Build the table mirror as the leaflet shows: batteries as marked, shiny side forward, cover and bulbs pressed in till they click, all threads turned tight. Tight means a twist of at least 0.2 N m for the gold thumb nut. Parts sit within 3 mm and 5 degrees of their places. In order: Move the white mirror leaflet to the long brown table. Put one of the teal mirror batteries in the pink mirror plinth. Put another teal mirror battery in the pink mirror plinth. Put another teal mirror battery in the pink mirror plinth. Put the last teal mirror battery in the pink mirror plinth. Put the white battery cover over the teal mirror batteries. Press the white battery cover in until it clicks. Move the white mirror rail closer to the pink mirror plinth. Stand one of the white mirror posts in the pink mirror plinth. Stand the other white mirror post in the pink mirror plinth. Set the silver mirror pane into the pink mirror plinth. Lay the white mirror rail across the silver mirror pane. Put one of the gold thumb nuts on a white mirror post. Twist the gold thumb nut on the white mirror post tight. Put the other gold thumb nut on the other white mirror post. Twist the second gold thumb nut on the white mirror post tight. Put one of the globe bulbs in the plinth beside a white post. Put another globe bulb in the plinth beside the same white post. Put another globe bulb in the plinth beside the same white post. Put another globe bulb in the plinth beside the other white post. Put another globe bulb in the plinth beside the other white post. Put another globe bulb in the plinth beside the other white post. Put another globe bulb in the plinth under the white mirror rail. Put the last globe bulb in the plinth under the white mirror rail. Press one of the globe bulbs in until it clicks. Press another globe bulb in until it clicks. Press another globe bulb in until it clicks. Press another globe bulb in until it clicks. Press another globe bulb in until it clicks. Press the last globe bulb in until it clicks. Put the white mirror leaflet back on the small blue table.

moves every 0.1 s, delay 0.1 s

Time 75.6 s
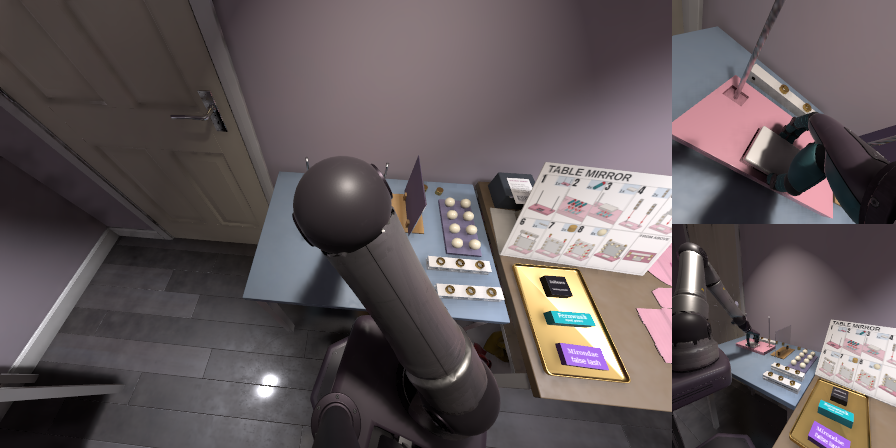C558 R508676366500600500510500600054t515511625i524580625m506580625r490543556l478541551e502552288

Rt500499500i500501500m500501500
Rt500497500i501503500m500503500
R500501498t500496500i501505500m500505500
Rt500495500i500507500m500507500r500498504l500500503
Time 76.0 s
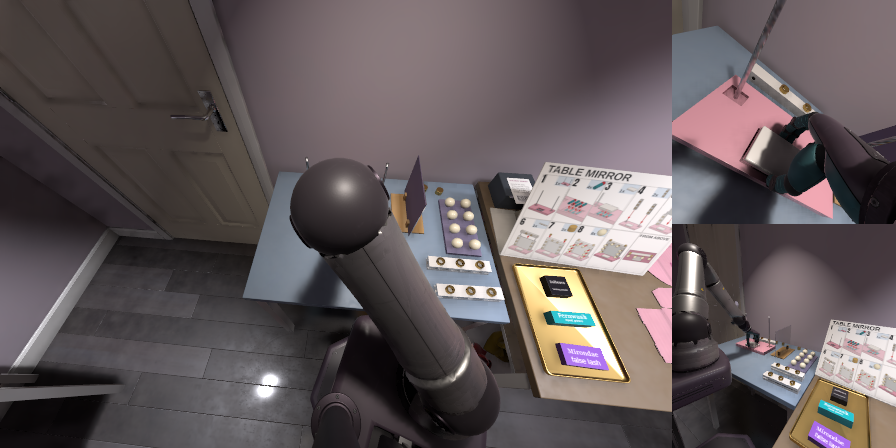C558 R508676365500600500510500600060t515508625i524583626m506583625r490543556l478541551e502552287

Rt500497500i500504500m500504500l500499503
Rt500499500r500498507l501498506
Rt500501500r500500504
Rr500500502l500500503
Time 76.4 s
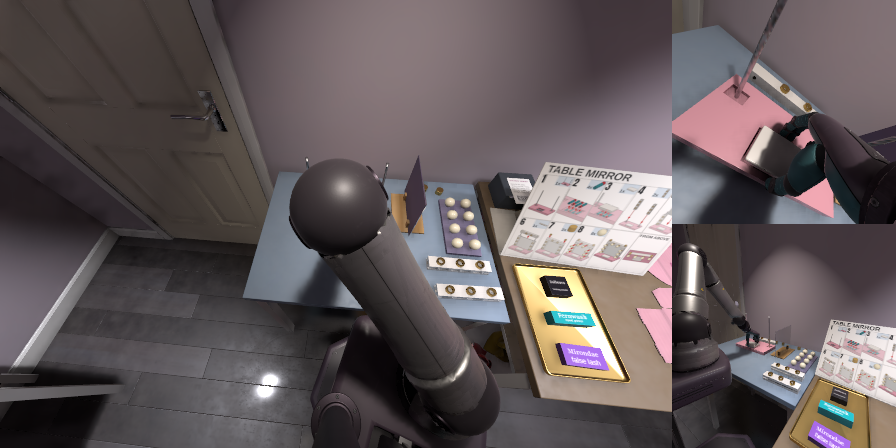C558 R508676365500600500510500600067t515505625i524587626m506587625r490541561l478540556e502552287

Rt500501500r500500502l500500502
Rr500500502l500500502
hold
Rr500500502
hold
R500497499r500499501
R500493499
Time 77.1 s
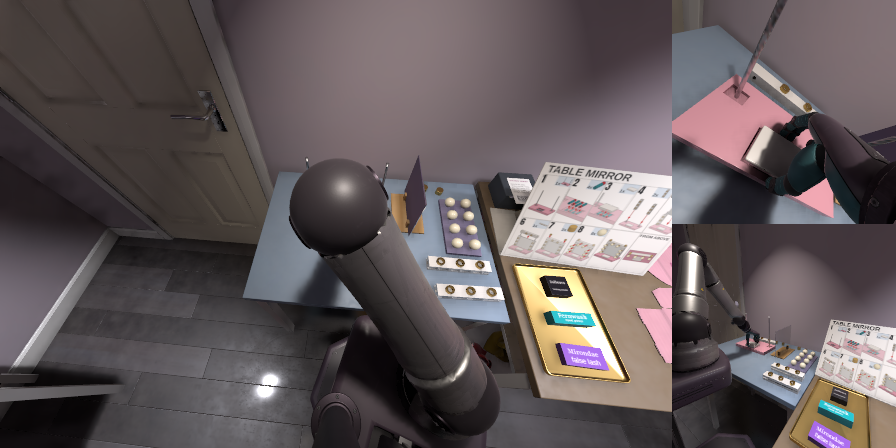C558 R508676365500600500510500600067t515506625i524587626m506587625r490541566l478539559e502552287

R500490499
R500488499
R500490499t500511500i500489500m500488500
R500493499
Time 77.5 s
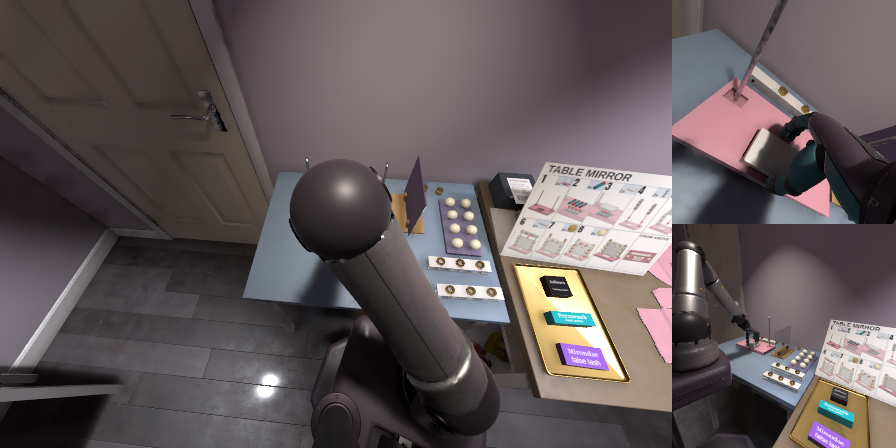C558 R507673365500600500510500600062t515508625i524585626m506585626r490540566l478539559e503550285

Rt500511500i500489500m500488500
Rt500510500
Rt500504500i500494500m500495500
Rt500503500
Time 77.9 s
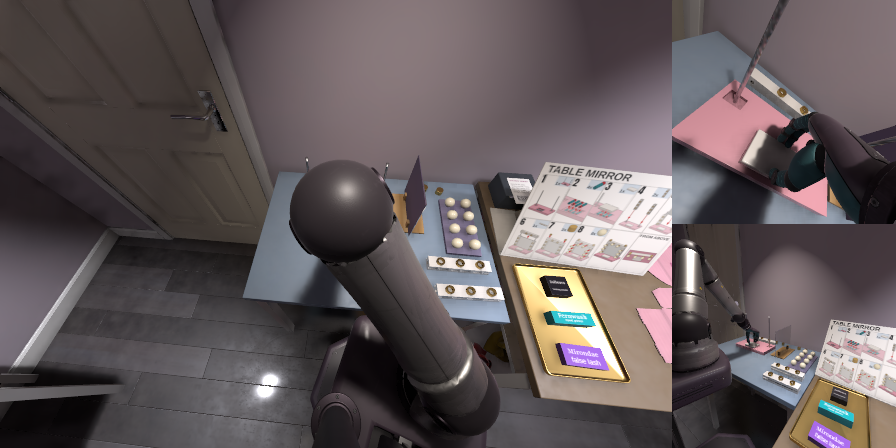C558 R507672365500600500510500600038t515521625i524574626m506573626r490540566l478539559e503550285

Rt500502499i499497499m500498499
Rt501511498i499494499m500494499r500500498l501500499
Rt500503499i500498499m500498499r500500501l501500500
R501499499t500507498i500496499m500496499r500500499l500500499
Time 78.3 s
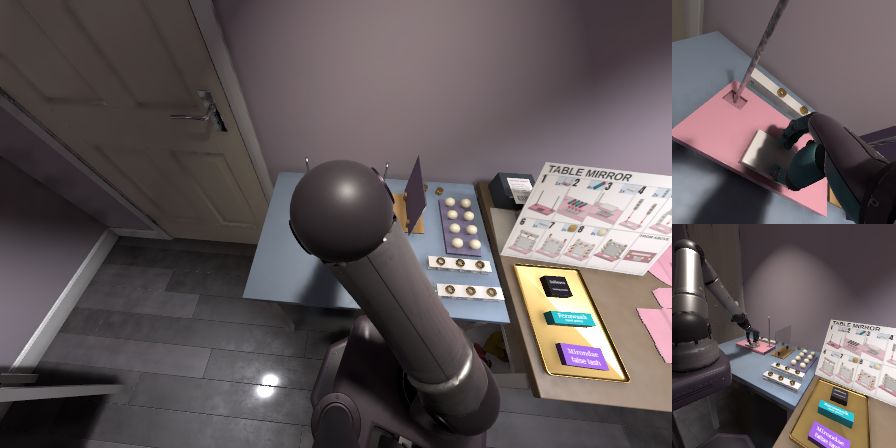C558 R507672365500600500510500600025t516527623i523568625m506568625r490540565l479539559e503550285

Rt499496501i500502501m500503501r500500501l500500501
hold
R501502499i500503501m500503501
R500505499
R500507499
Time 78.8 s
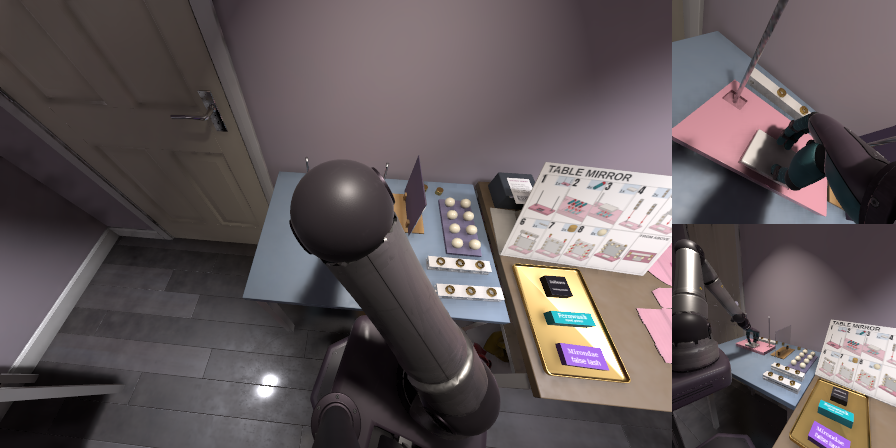C558 R507673365500600500510500600031t515524624i523570626m506570625r490540566l479539560e503550285

R500507499
R501506498
R501507498
R501508498t501500500
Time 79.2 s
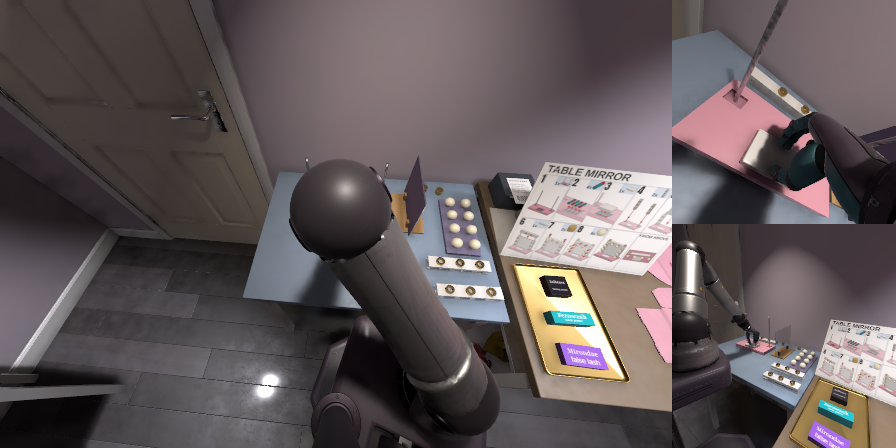C558 R507674366500600501510499600032t514523624i523570625m506570625r490540566l479539560e502551286

hold
Ri501501500
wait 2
R501495498
R501482500t502494500i500509500m500508500
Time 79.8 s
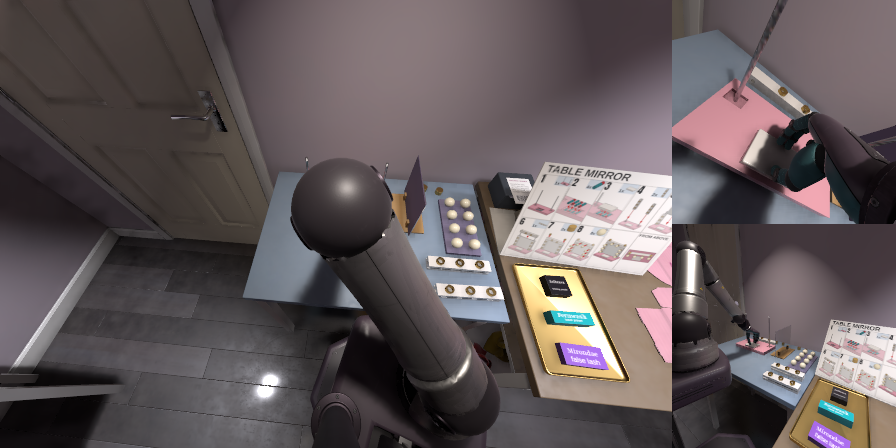C558 R507674366500600500510500600032t514523624i524570625m506570625r490540566l479539560e503551287

R501469508t502488501i500514500m500513500
R501461519t500491500i500510500m500509500
R501462538501500499500i500503500
R502468556
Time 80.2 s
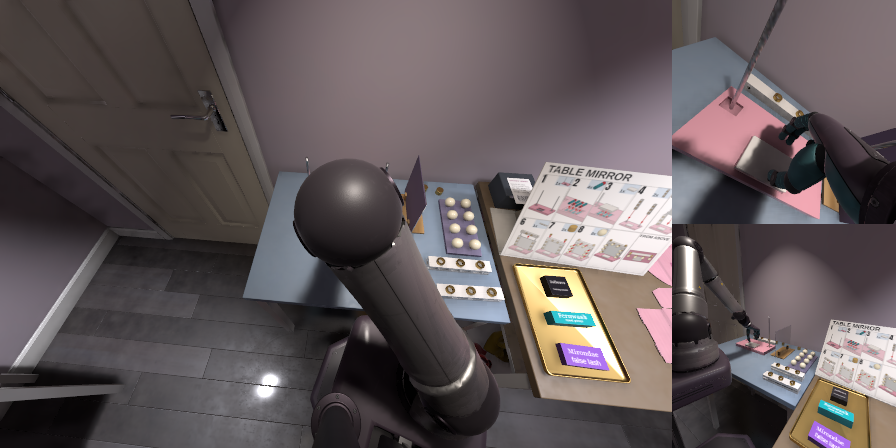C558 R507665369500600500510500600053t516513625i524582625m506581625r490540566l479539560e505547283

R504479570m500499500
R507492574e507526546
R508508569
R507520558500500501500
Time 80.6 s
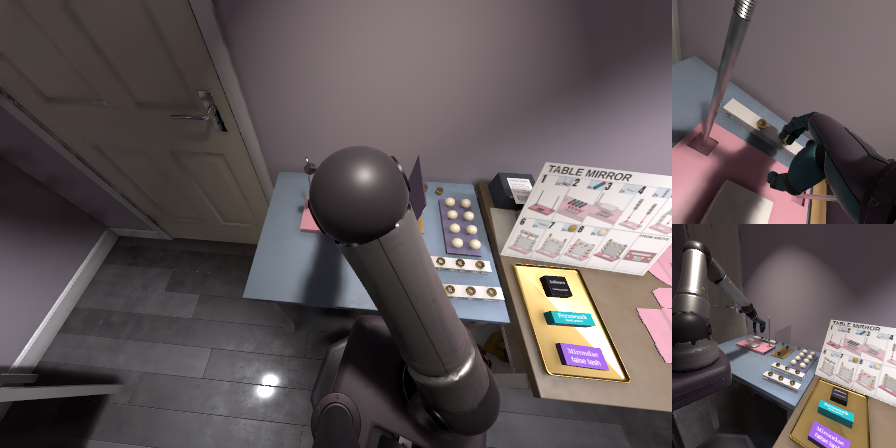C558 R509659391501600500510500600052t515513624i524581625m506580625r490540566l479539560e508554296

R505528540
R503528523
R501520509501499501500
R500511502
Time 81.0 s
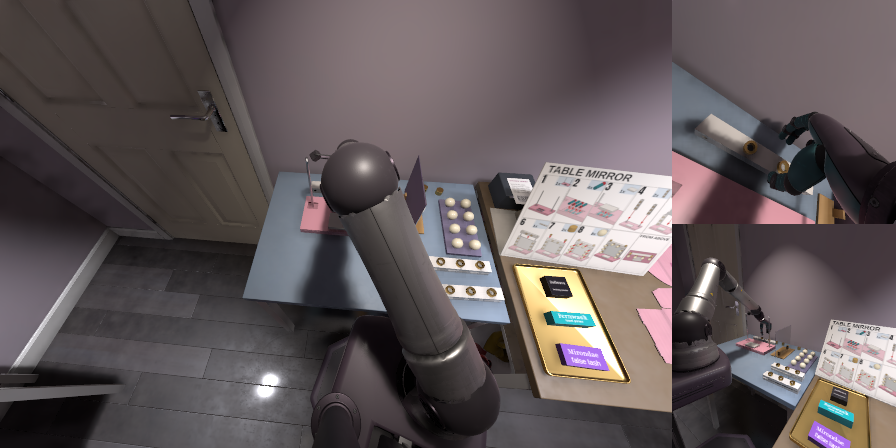C558 R510667405501600499510500600052t515513624i524581625m506580625r490540566l479539560e509563306

hold
hold
hold
hold
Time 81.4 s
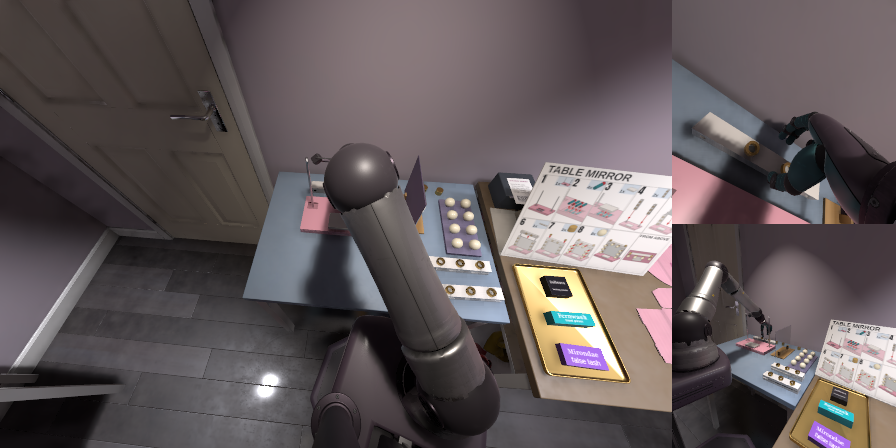C558 R510669405500600500509500600052t515513624i524581625m506580625r490540566l479539560e510564307

R500508498
R500516498
R500523498
R500524499
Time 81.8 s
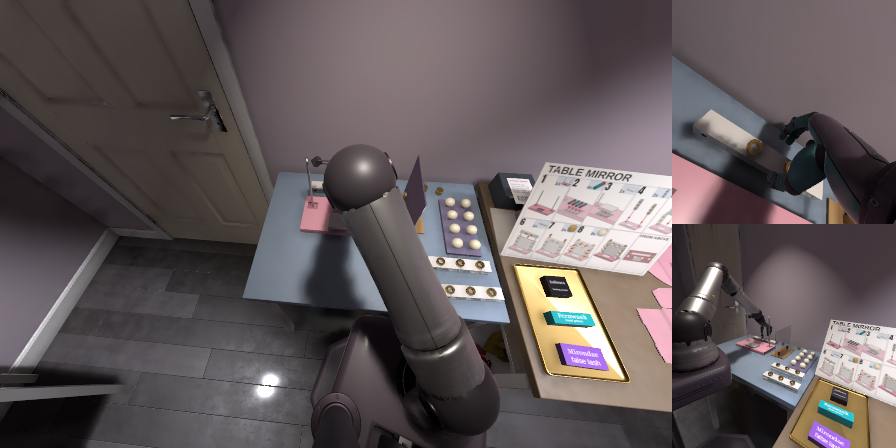C558 R510674405500600500509500600052t515513624i524581625m506580625r490540566l479539560e509566308

R500520499
R501516499t500505500i500495500m500495500
R501509499
R501505499i500495500m500495500
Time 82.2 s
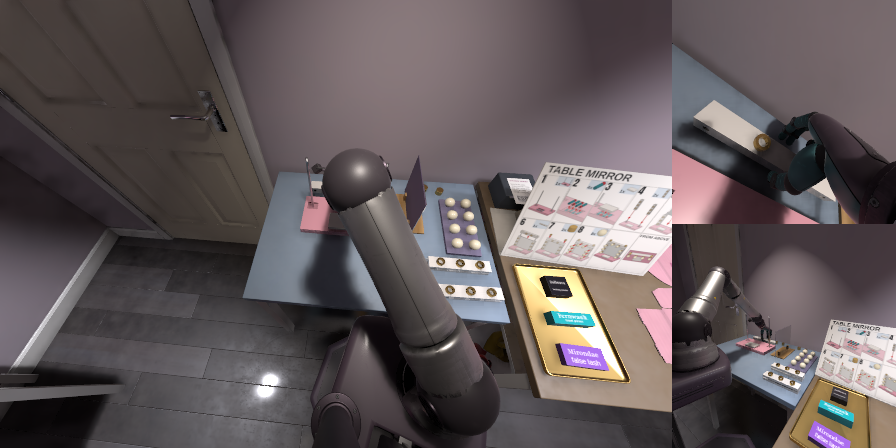C558 R510680405500600500509500600045t515516624i524577625m506577625r490540566l479539560e509569311

Rt500504500i500495500m500495500
Rt499504500i500495500m500495500
Ri500495500m500495500
Rt500504500i500495500m500495500
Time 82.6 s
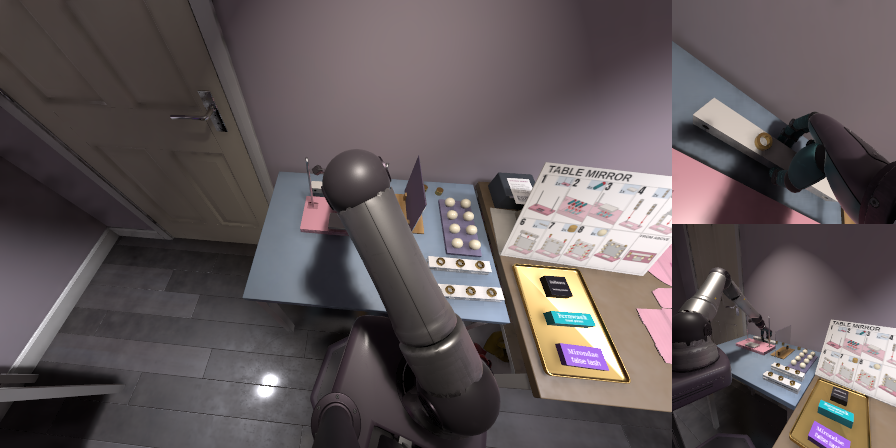C558 R510680405500600500509500600035t515520624i524571625m506571625r490540566l479539560e509570311

Rt500504500i500495500m500495500
Rt500499500i500498500m500500499
Rt501512498i499494499m500495498r500500499l500500499
Rt502526493i498489497m500489496r500500497l500500497
Rt504536487i498484495m499484494
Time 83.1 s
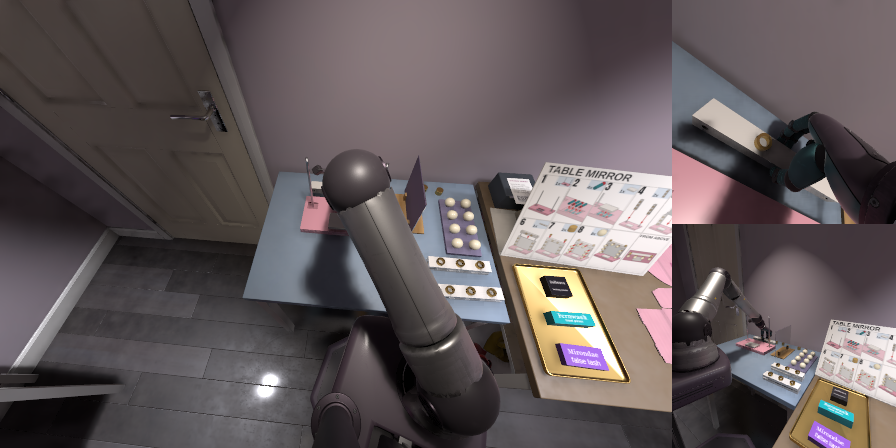C558 R510680405500600500509500600031t515522624i524568626m506569625r490540565l479539558e509570311

Ri498483495m499484494r500500497e504499502
Rt504535487i498482494m499482493r500500497l501501498
Rl501501498e509498504
R500496499r500500497l501501498
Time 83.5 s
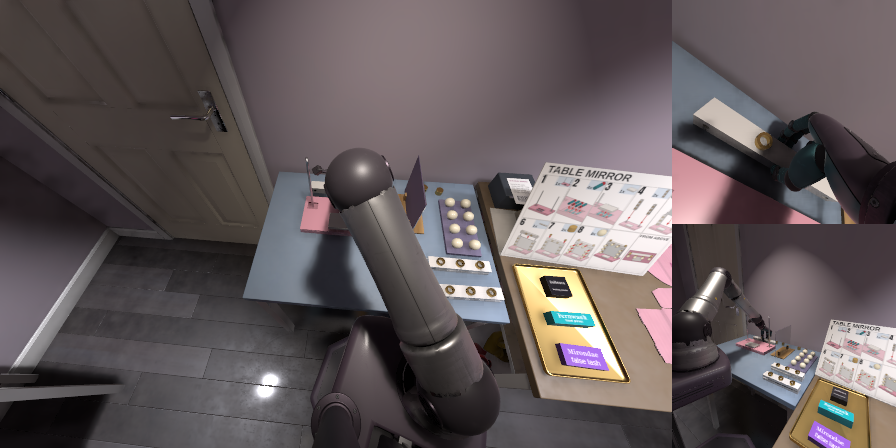C558 R510680405500600500509500600030t515523624i524568625m506568625r490540561l479540555e510569311

R500485499r500500497l500500498e512490499
R501471499e511482493
R501453499t503535487r500501497l500500498e513474486
R500440499e512469480
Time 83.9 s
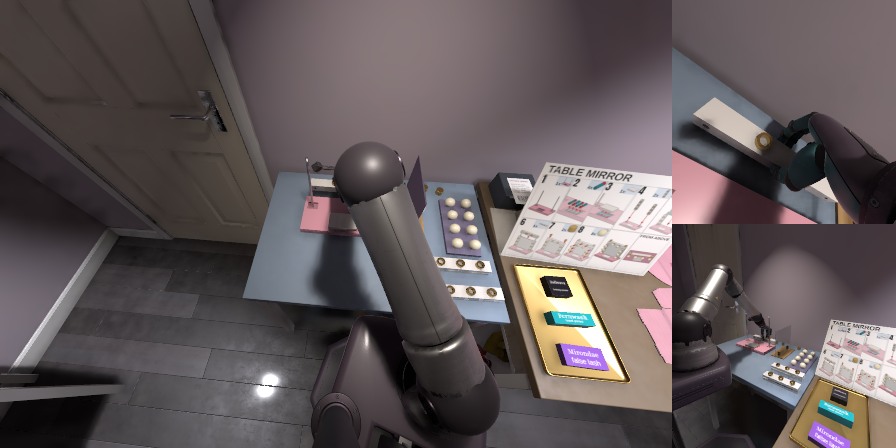C558 R510673405500600500509500600030t515523624i524568625m506568625r490540558l479540553e514564309

R500429499e513467476
R500423499r499501499l500501499e514466474
R500420499e514469474
R501419498499500500500e514472474
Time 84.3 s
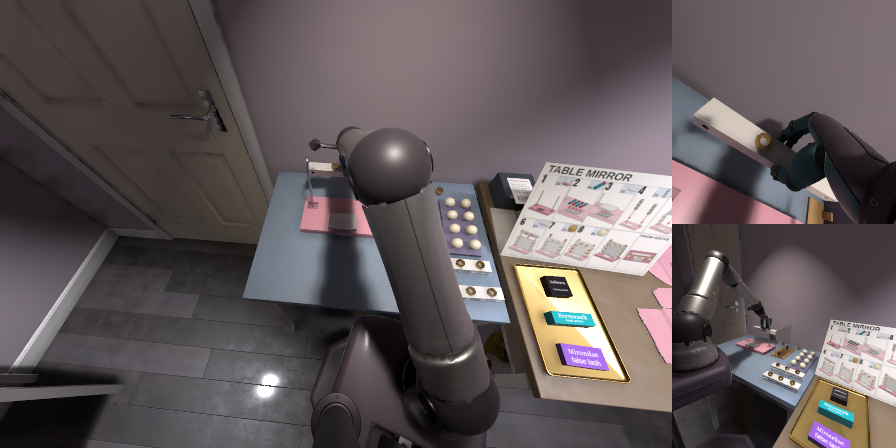C558 R510649405500600501509499600030t515523624i524568625m506568625r490541556l478541552e518552301

R501420494r500502499l500501499
R500421487
R498427473499501500500
R498435459
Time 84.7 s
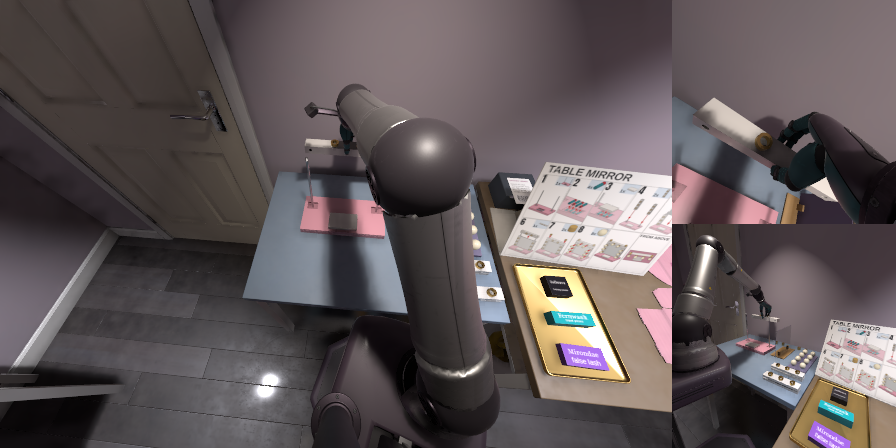C558 R509624402500600500509500600030t515523624i524568625m506568625r490543556l478542551e523543291

R497450444
R497467433499501499500
R496490426
R496510425
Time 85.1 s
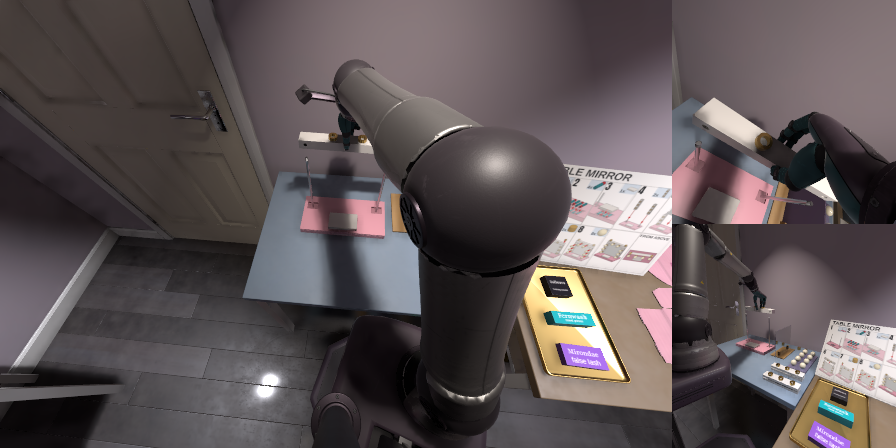C558 R508611382501600499511501599030t515523624i524568625m506568625r490543556l478542551e528533272

R495530429
R493543434
R491553442
R489559448500499501500
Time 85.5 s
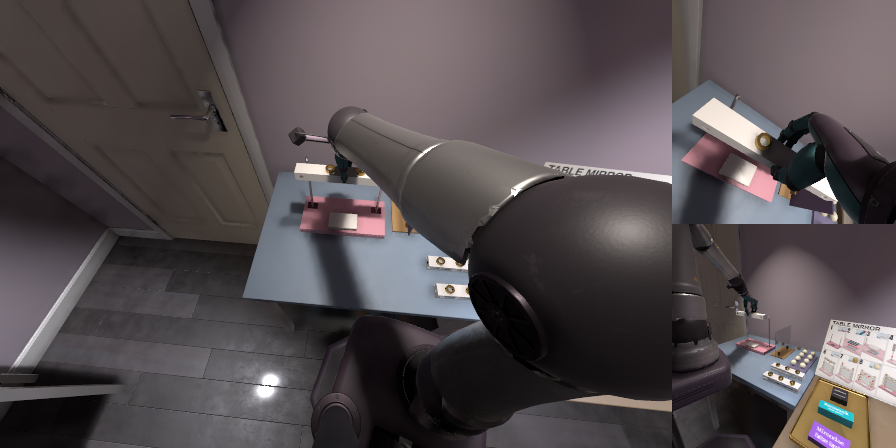C558 R506623360501600499511501599030t515523624i524568625m506568625r490543556l478542551e532529259

R489564455
R488567459e462509500
R488569463e444516501
R487569466500499500500e429525499
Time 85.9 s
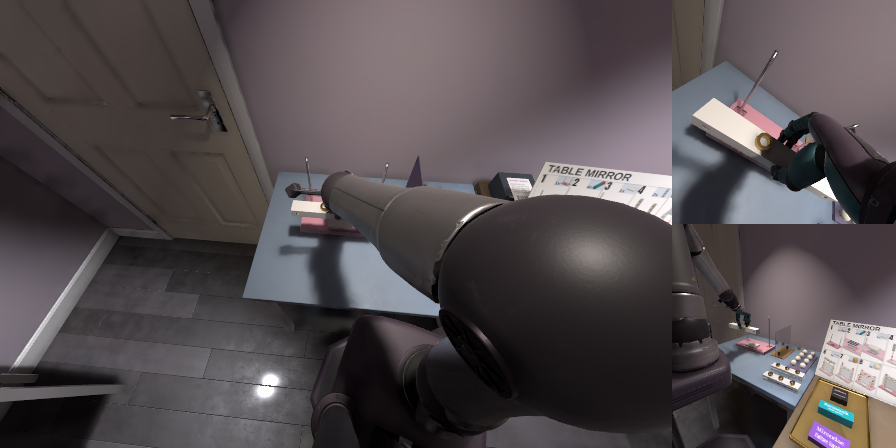C558 R502642348500600499510501599030t515523624i524568625m506568625r490543556l478542551e527530259

R490563472e425533496
R492557478e426539494
R496548486501500501500e436541496
R498542492e446540500
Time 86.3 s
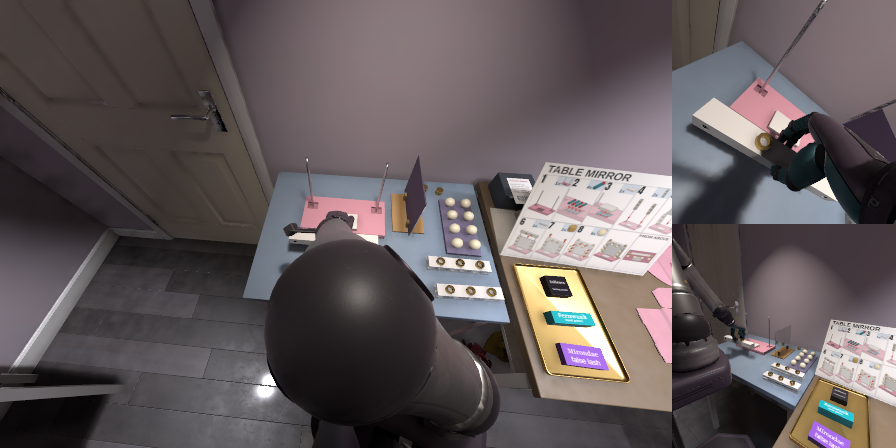C558 R499665339500600499509501600030t515523624i524568625m506568625r490543556l478542551e498544257

R500536496e456537503
R500531497e464533504
R501520499e477523503
R501510499e489512502
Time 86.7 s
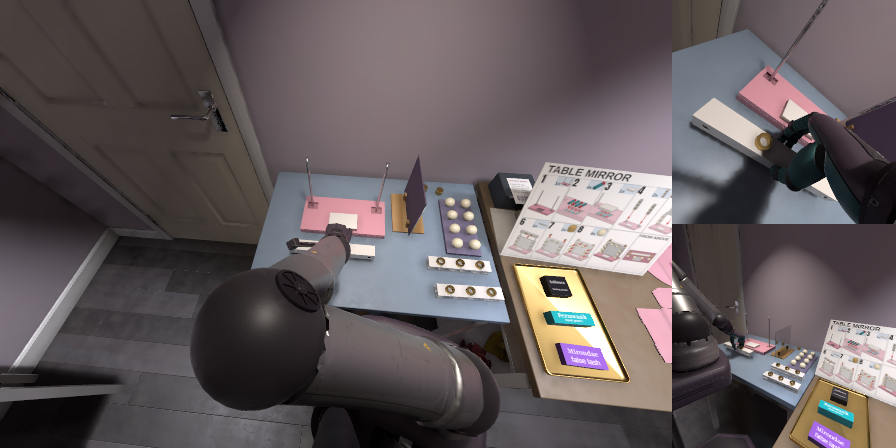C558 R498676338500600500509500600030t515523624i524568625m506568625r490543556l478542551e485555258

Re497504501
hold
hold
R501500500
R501503500
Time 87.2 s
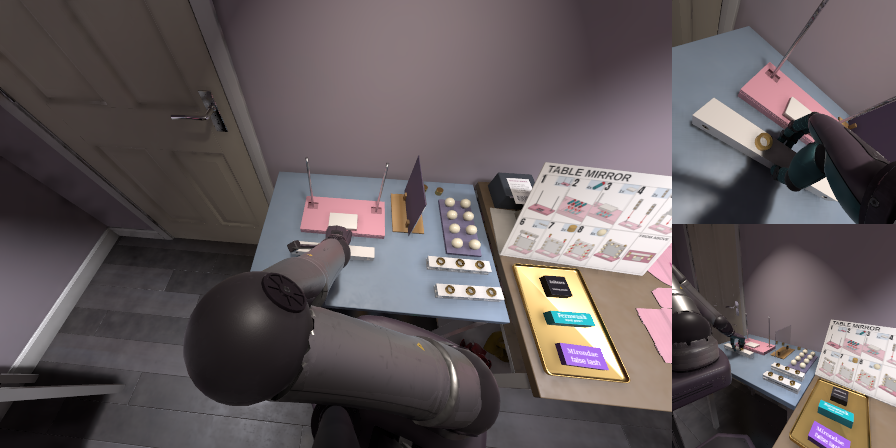C558 R498677338500600500509500600030t515523624i524568625m506568625r490543556l478542551e484556258

R501506500
R501507499
R500506499
Rt504535487m499483494
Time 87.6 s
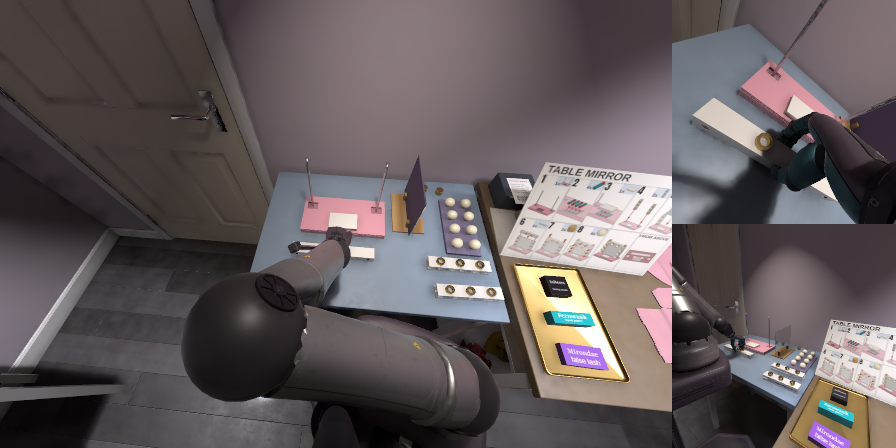C558 R499680338500600500509500600030t515523624i524568625m506568625r490543556l478542551e482558259

R500502499t503527492i498486496m500487496
Rt501509498i499495499m500495499
Rt500499500i500501500m500501500
R501500500t500497500i500503500m500503500
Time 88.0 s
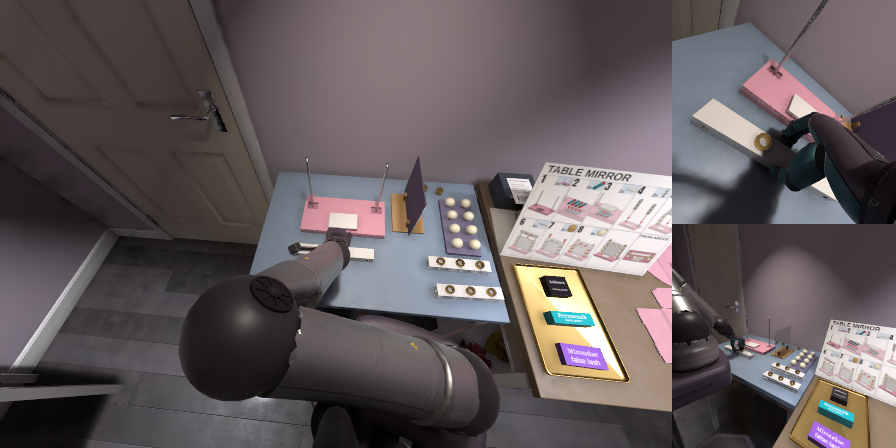C558 R498680338500600500509500600032t515521624i524569625m506569626r490543556l478542551e481559259

Rt500496500i500505500m500505500
Rt500492500i500510500m500511500r500498504l501498503
Rt500494500i500508500m500508500r500499504l501497504
Rt500497500i500504500m500504500r500498507l500499504
